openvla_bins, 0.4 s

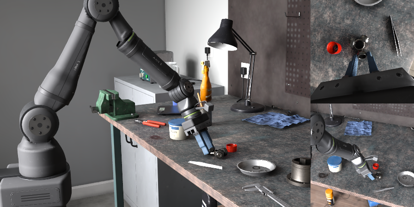R 185 158 1550, 42 90 -8, -55 19 -81, 29. Camera 1360, -3 -98 -21

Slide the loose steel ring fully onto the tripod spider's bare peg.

130 129 127 128 128 128 160
